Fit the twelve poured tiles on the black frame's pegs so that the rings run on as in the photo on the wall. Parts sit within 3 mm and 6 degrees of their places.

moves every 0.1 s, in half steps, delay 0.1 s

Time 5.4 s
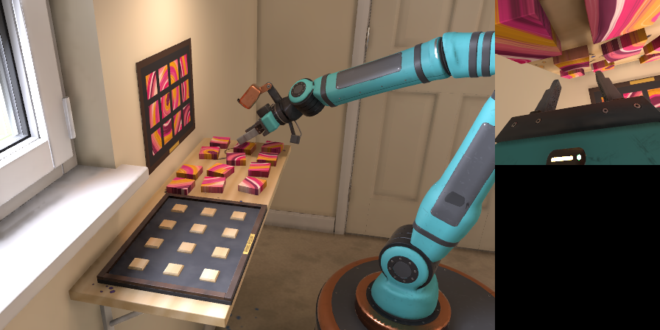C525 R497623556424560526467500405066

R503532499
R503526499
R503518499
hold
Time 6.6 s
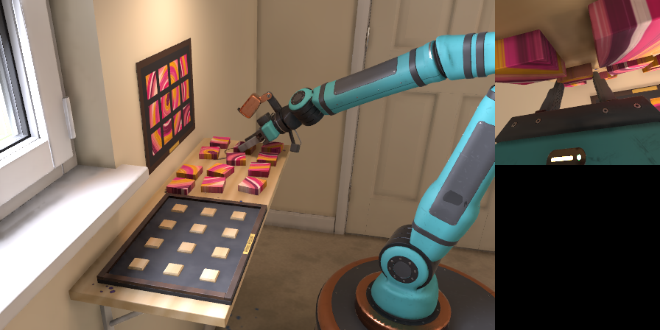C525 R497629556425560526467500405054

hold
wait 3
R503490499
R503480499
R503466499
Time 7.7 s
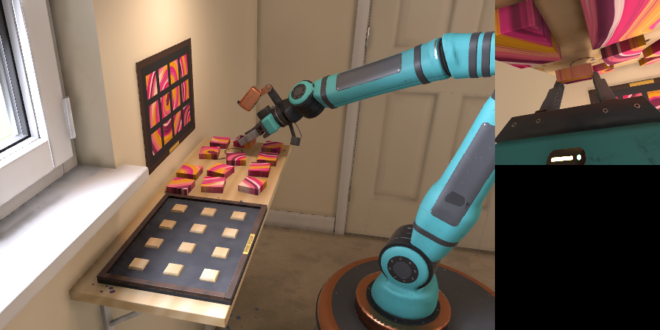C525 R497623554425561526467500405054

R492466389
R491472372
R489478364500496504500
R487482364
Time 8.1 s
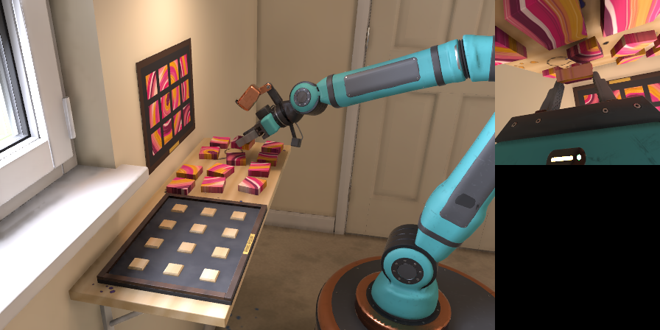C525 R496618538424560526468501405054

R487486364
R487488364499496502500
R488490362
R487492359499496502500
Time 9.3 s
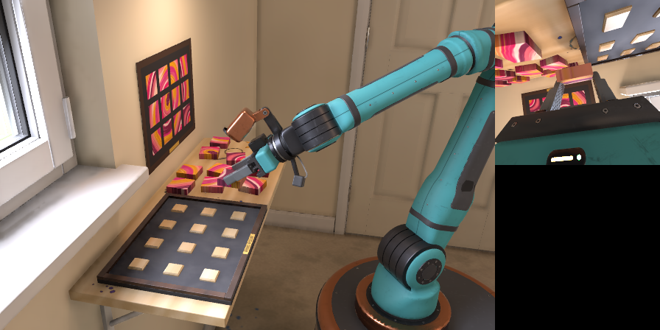C525 R489615473422558523472501404054

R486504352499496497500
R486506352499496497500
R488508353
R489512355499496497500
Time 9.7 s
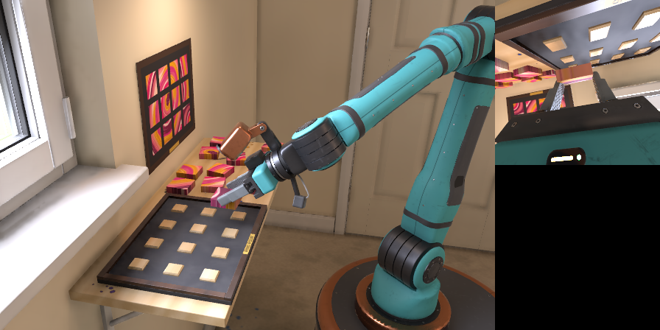C525 R487615451422559521474500403054

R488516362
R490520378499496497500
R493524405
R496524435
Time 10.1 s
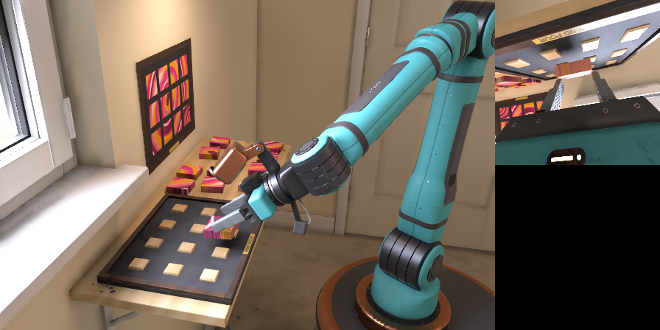C525 R485618430422559520475500403044

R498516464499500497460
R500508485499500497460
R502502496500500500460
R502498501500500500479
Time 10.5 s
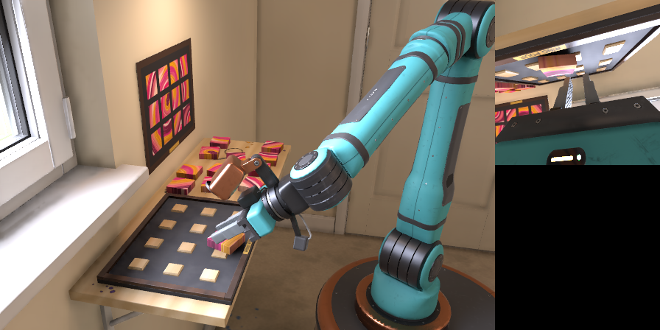C525 R484621423423560520476500403010

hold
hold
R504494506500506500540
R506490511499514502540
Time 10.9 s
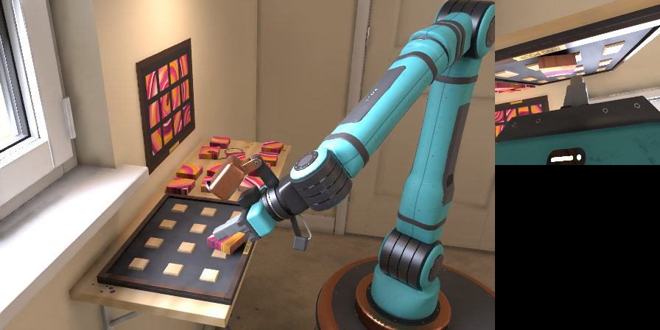C525 R484621423423560520476500403000

R511488520499524502540
R512490527501534503540
R513494530501538503500
R513498530501538503500
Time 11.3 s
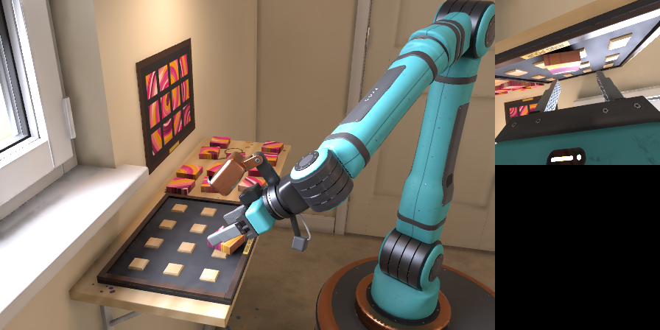C525 R486619426425560529463500407069

R513500525501532503500
R511504520502526501500
R507504514
hold
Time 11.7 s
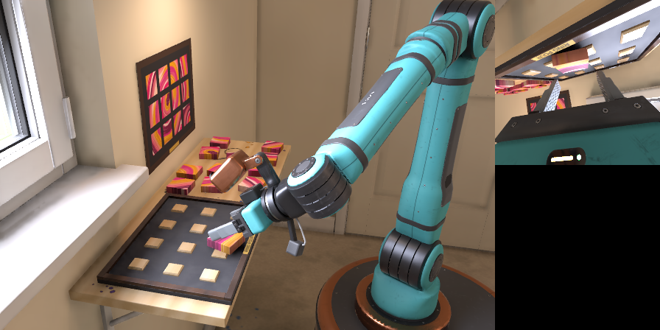C525 R487620430431559542448500414069

R502498505500504500500
hold
hold
R502498501
hold
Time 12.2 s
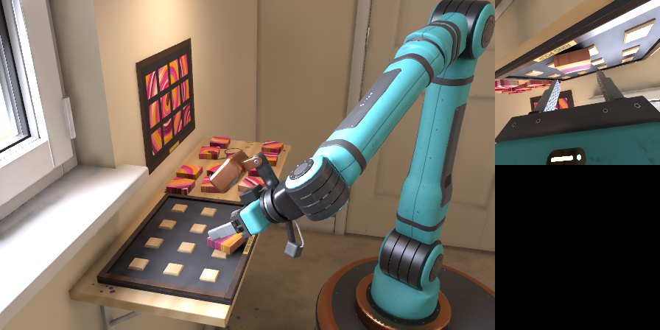C525 R487620431432559544446500416069

R503504499
R503510499
R503516499
R502520501
R504522502
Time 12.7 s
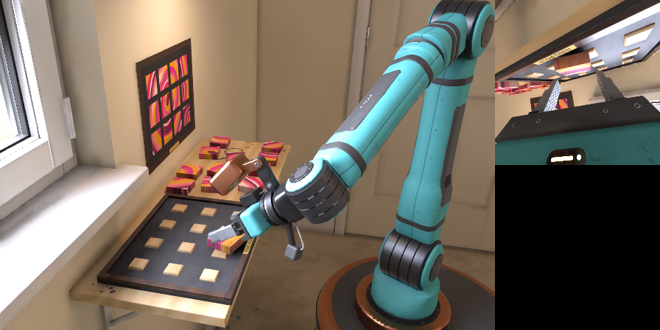C525 R487622430432559544446500416069

R504520502
R502516501
R502510501
hold
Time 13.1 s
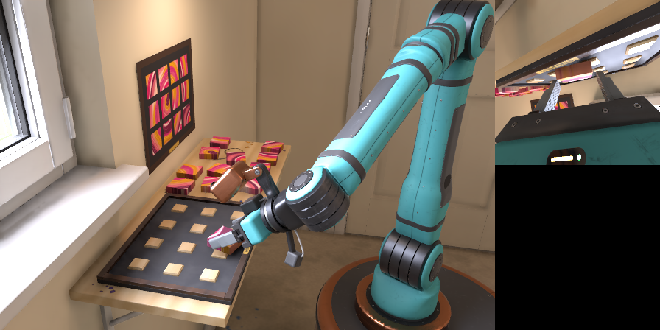C525 R488625430432559544446500416069

hold
hold
R501498503500500500460
R501498503500500500460
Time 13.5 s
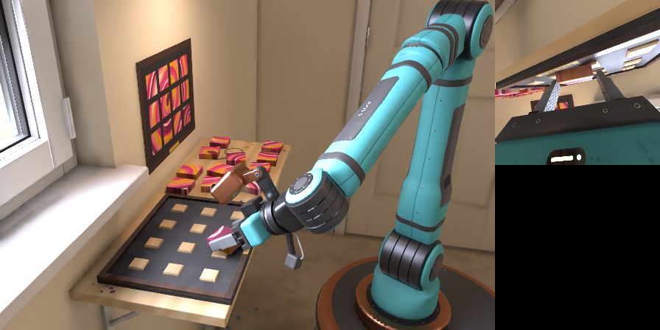C525 R488626430432559544446500416069

R502498501500500500460
R502498501500500500490
R502498501500500500490
R502498501500500500490
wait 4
R501490503
R501480503
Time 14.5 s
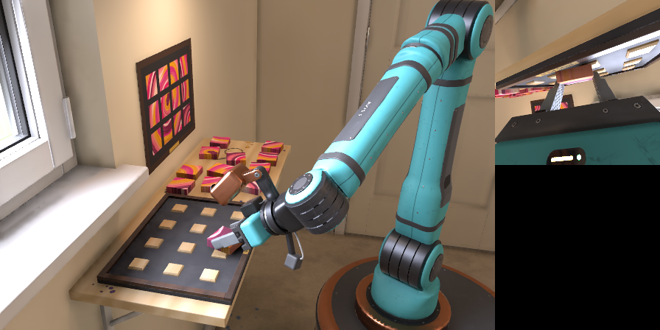C525 R488626430432559544446500416054

R501466503
R502456501
R500460496499492502500
R498470490499484502500
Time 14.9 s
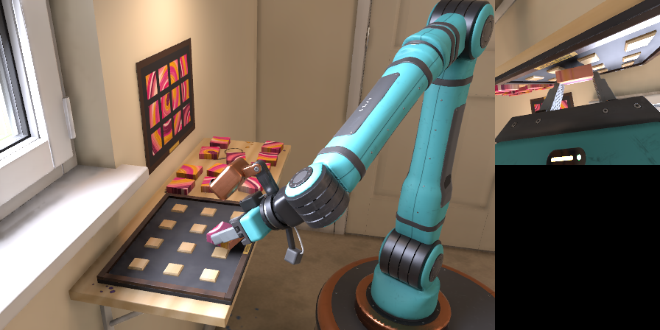C525 R487622430432559544446500416054

R494484484499474502500
R490492478500466500500
R489500476500462500500
R491502474500462500500
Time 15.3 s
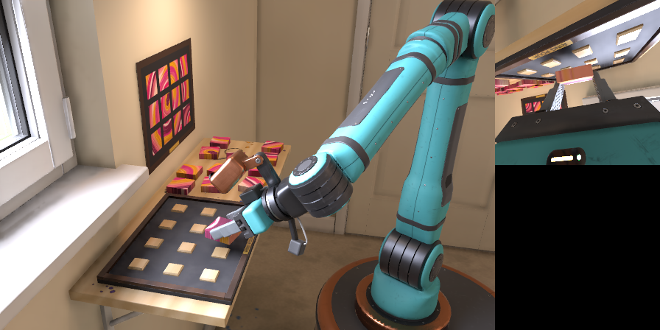C525 R486619428427558536455500410054

R494504480498468499500
R496506483498474499500
R498506490
hold
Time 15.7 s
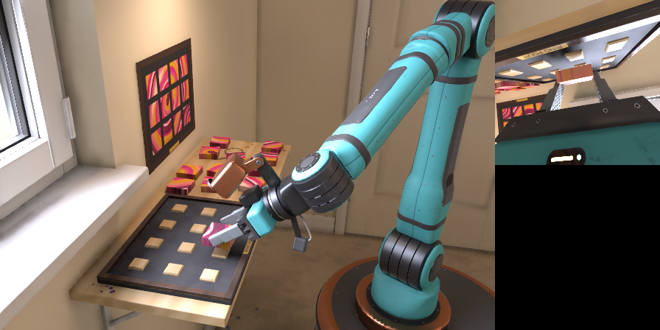C525 R485620424422559523472500404054

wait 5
R501496503
hold
hold
R502510501
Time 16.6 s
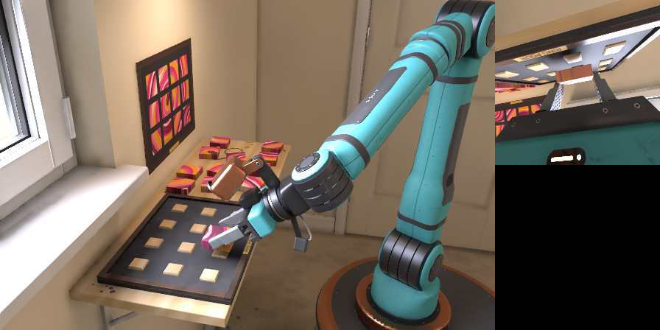C525 R485621424422559520476500403054

R504520500
R504528500
R504526500
R502522501
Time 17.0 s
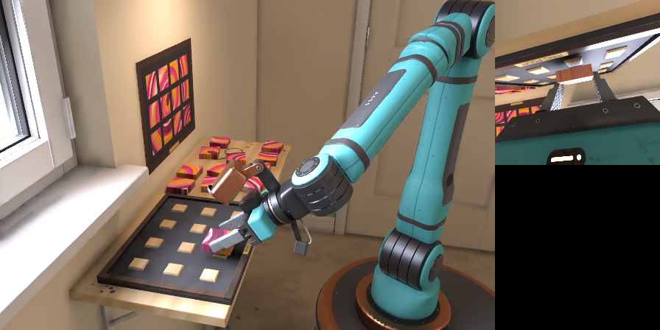C525 R485623424422559520476500403054

R502516501
R502512501
R502508501
hold
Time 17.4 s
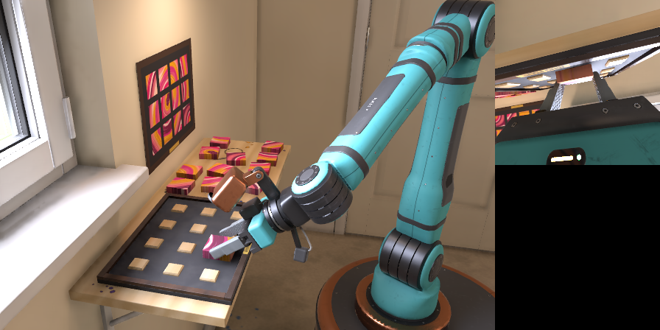C525 R485627423422559520476500403054

R501502503
hold
hold
R501500503500500500510
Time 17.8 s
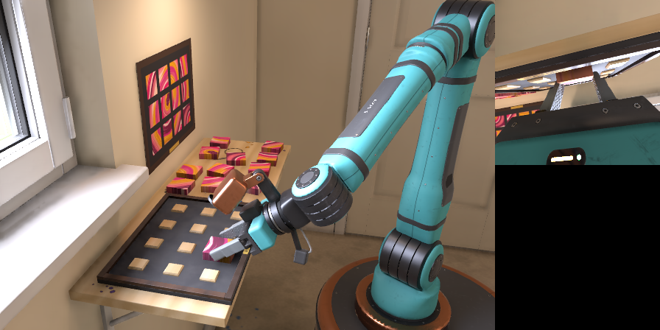C525 R485627423422559520476500403054

R501500503500500500507
hold
R502496501
hold
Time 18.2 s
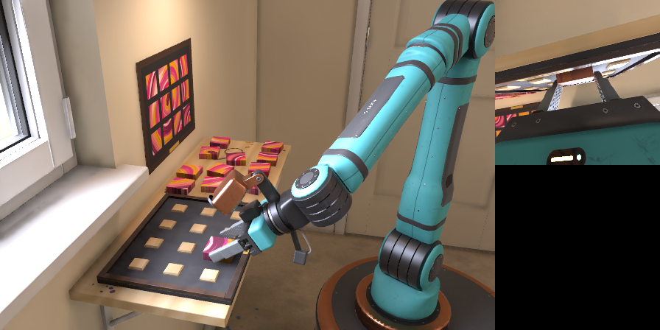C525 R485628424422559520476500403061

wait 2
R502488501
R502480501
R502466501
R504458506500500500511
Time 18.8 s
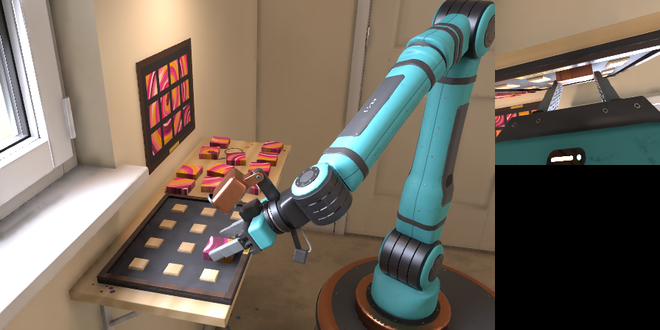C525 R485626423422559520476500403061

R509454526499508502500
R515456550499518502500
R523462582499530502500
R529468609500540500500
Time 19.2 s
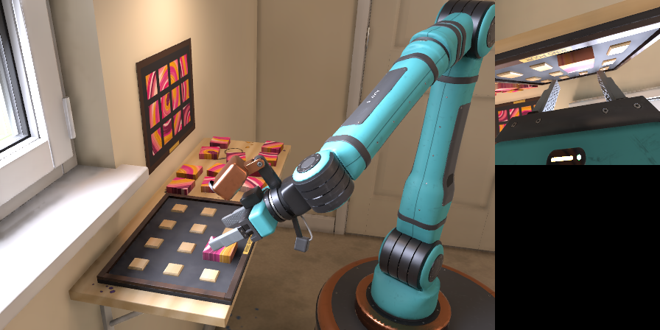C525 R486620426422559522473500404072

R534478626500548500500
R537482636500552500500
R538488639500554500500
R538492639501554498500
